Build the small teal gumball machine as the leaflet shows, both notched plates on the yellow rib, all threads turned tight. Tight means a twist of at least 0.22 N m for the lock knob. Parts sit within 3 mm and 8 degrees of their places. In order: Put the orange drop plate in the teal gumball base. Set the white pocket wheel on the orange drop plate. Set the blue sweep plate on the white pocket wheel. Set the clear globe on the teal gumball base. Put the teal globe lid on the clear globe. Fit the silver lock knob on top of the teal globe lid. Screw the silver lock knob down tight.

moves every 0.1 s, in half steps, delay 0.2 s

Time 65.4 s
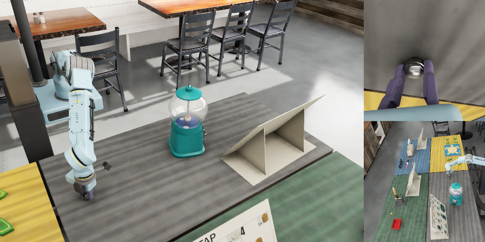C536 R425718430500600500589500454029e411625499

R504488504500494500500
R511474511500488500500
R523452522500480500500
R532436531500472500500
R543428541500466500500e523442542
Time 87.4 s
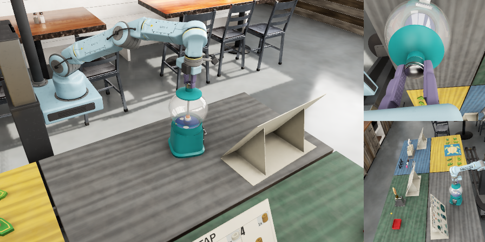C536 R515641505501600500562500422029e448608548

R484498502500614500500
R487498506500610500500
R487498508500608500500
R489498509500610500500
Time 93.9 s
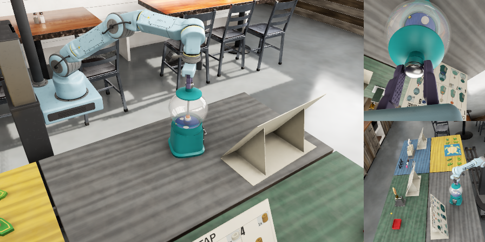C536 R514641512500600500519500598031e443599551

R507500493500578500500
R507500491500592500500
R507500489500598500500
R505500489500598500500e518526500
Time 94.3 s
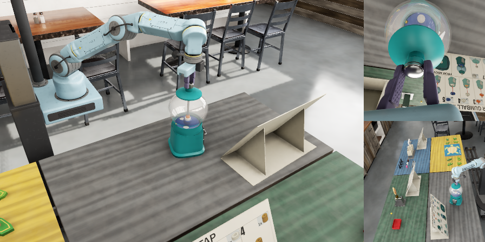C536 R515641511500600500560500580031e444601551

R503498488500596500500e516524502
R501500488500594500500e511520495
R499498488500594500500
R497498488500596500500
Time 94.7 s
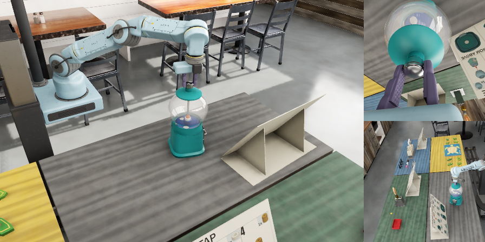C536 R517641509500600500598499521031e448607550

R495500489500600500500
R493498489500602500500
R491500491500606500500
R489500493500608500500
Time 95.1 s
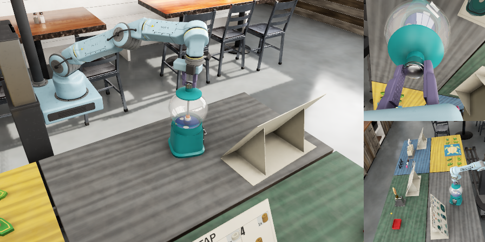C536 R516641506501600500588500452031e448609548

R487500495500610500500
R486500498500610500500
R486498500500612500500
R486498504500616500500
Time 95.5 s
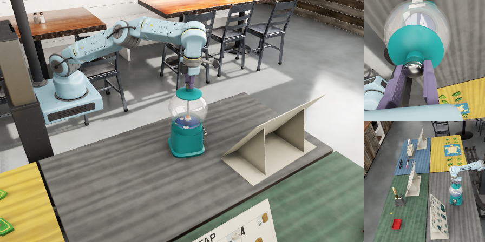C536 R514642504501600500526500403031e448608549

R487498506500612500500
R489498509500610500500
R491498511500610500500
R493498513500610500500
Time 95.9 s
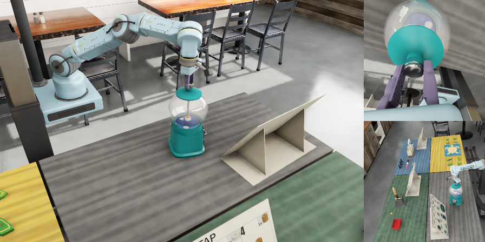C536 R511642505500600500446500416031e447604554

R495498513500606500500
R497498512500604500500
R501498512500604500500
R503498512500600500500
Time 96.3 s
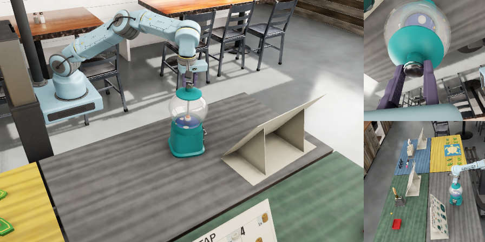C536 R509642507500600500402500482031e447601559

R505498511500598500500e510510517
R507498509500598500500
R509498507498596500500
R511498505498594500500
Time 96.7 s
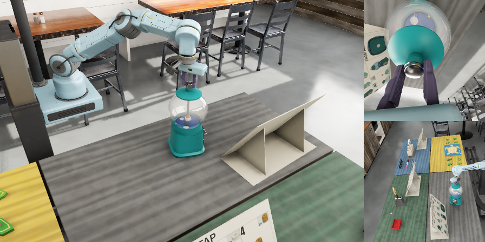C536 R510642510500600501416500554031e448601562

R511498505500590500500
R510498503500580500500
R508498501500564500510
R504498500500538500500
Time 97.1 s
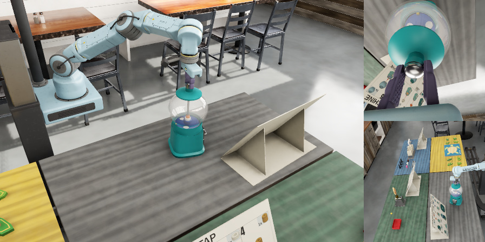C536 R512642512500600500469500595031e450603563

hold
hold
hold
R500500498498500500500
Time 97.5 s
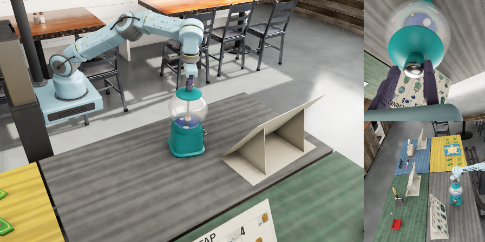C536 R512642512501600501493499600041e450604563

hold
hold
R496500500500474500500
R492500503500448500500
R490500499500428500500
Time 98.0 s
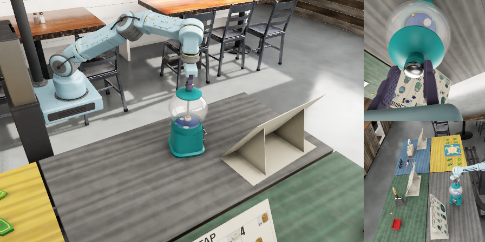C536 R512642512500600500493500600041e450604563

R489500495500416500500
R489500491500410500500
R489500491500408500500
R490500487500406500500e482480480
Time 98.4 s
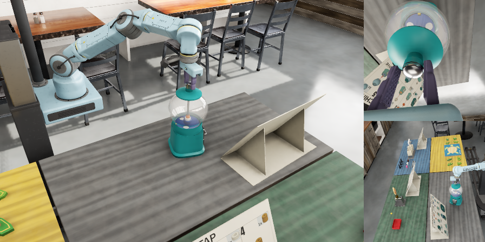C536 R510642511500600500446500584041e449602564

R494500485500404500500e478478468
R496498484500400500500e485490474
R500500486500398500500
R502500484500396500500
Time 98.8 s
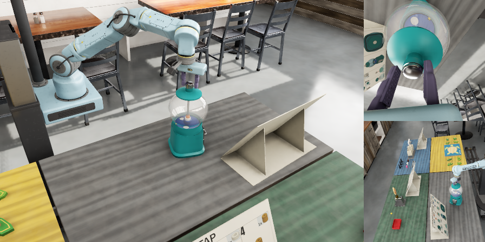C536 R508642509500600500404500529041e446599561

R504500483500392500500
R509500487500390500500
R511500489500398500500
R511500495500420500500
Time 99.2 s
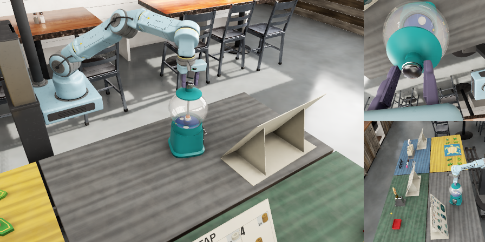C536 R509642506500600500412500452041e445600556

R510502501500444500460
R506502503500472500500
hold
hold
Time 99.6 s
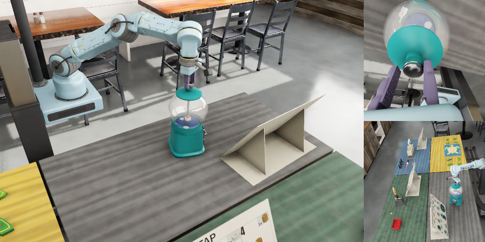C536 R511642504501600500457500410040e446603552

hold
hold
R498500500500510500500
R496500502500532500500
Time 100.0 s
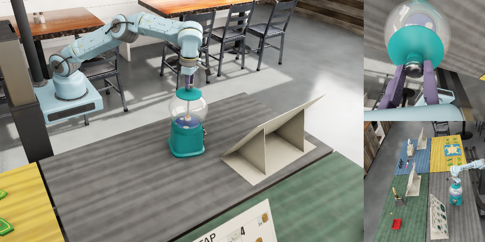C536 R511642505501600500460500408030e446603552

R494500505500558500500
R493500507500582500500
R493500509500598500500
R493500511500606500500
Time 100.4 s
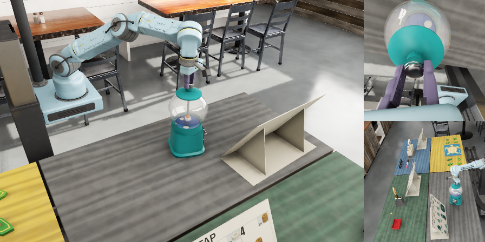C536 R511642505500600500439500420030e446602554

R495500513500604500500
R499500510500592500500
R501500508500576500500
R501500506500560500500
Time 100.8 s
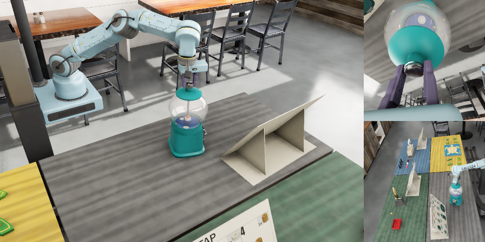C536 R509642507500600500403500475030e446600558

R503498506500548500500
R502498504500544500500
R502498504500542500500
R502498502500536500500
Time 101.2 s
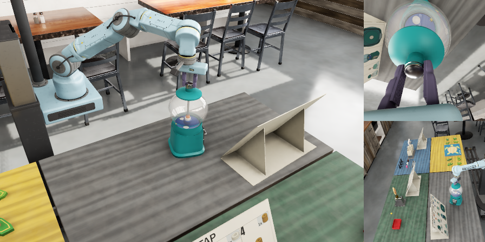C536 R509642509500600500405500531030e447600560

R502498502500526500500
R502498502500516500500
hold
hold
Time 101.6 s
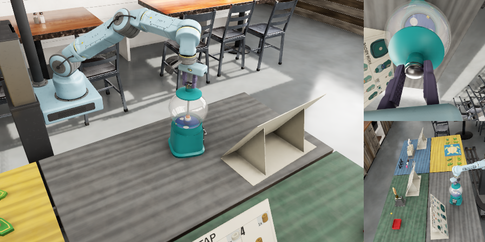C536 R510642510500600500415500553030e447600561

R502500500500502498514
hold
hold
hold
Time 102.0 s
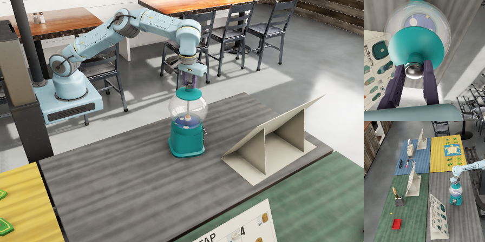C536 R510642510500600500417500555031e447600561

R502498500
R500496500
R498492502
R496478502
R491462505
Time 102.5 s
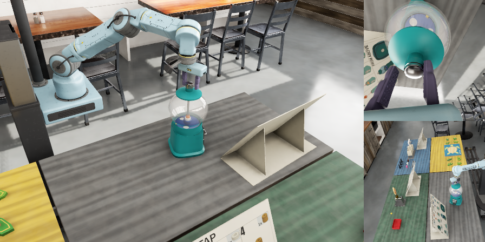C536 R509642510500600500417500556044e447600561

R481448510
R472442515
R466446518
R464456518e466454524
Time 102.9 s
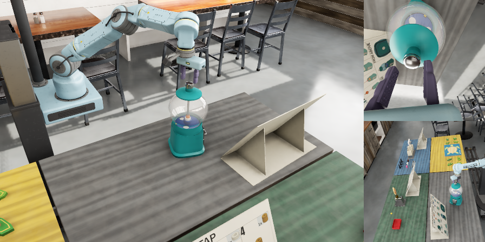C536 R507634511501600500417500556044e445596562

R470468515
R481480510
R492494505
R496498500
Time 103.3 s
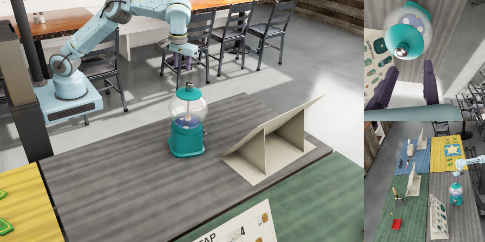C536 R500624515501600500417501556044e438587566

hold
hold
hold
hold
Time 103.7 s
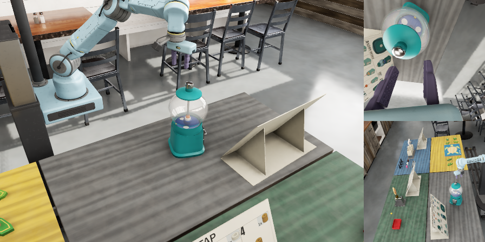C536 R499623516501600500417500555044e437586567

hold
hold
hold
hold
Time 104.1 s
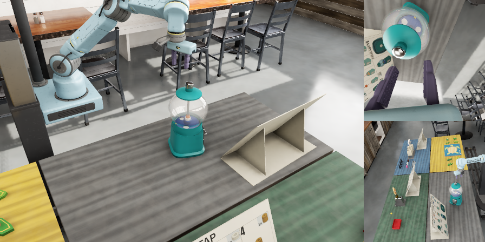C536 R499623516500600500417500555044e437586567

hold
hold
hold
hold
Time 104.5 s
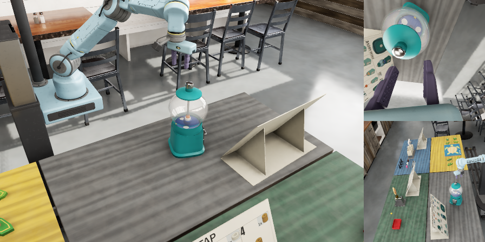C536 R499623516500600500417500555044e437586567

done
